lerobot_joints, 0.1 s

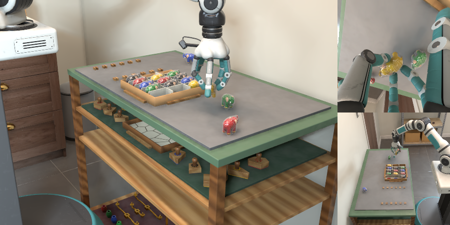R joints 47 49 77 0 52 -19, 503 -475 107, 2 -2 -100, 88 -46 3, 30, tips 0 -24 147, 104 -33 137, 14 18 147, -14 18 147, -106 -35 135. Torso joints 679. Base. Camera -307 -1413 522, 53 76 -38, 82 -57 0
{"j1.pos": 47.0, "j2.pos": 49.1, "j3.pos": 77.3, "j4.pos": 0.0, "j5.pos": 52.0, "j6.pos": -19.3, "grip.pos": 19, "thumb_x.pos": 0.0, "thumb_y.pos": -23.8, "thumb_z.pos": 146.9, "index_x.pos": 104.4, "index_y.pos": -33.4, "index_z.pos": 136.8, "middle_x.pos": 13.5, "middle_y.pos": 18.1, "middle_z.pos": 146.7, "ring_x.pos": -14.1, "ring_y.pos": 18.3, "ring_z.pos": 147.1, "little_x.pos": -106.2, "little_y.pos": -34.7, "little_z.pos": 135.1, "t1.pos": 678.9, "forward.pos": 0.0, "left.pos": 0.0, "turn_left.pos": 0.0}

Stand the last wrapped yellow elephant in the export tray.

{"j1.pos": 45.9, "j2.pos": 44.4, "j3.pos": 85.8, "j4.pos": 0.2, "j5.pos": 48.5, "j6.pos": -41.8, "grip.pos": 10, "thumb_x.pos": 0.0, "thumb_y.pos": -20.5, "thumb_z.pos": 145.2, "index_x.pos": 107.6, "index_y.pos": -34.4, "index_z.pos": 133.9, "middle_x.pos": 13.3, "middle_y.pos": 15.4, "middle_z.pos": 145.8, "ring_x.pos": -13.4, "ring_y.pos": 14.8, "ring_z.pos": 146.0, "little_x.pos": -107.6, "little_y.pos": -35.3, "little_z.pos": 134.3, "t1.pos": 678.9, "forward.pos": 0.0, "left.pos": -0.1, "turn_left.pos": 0.0}
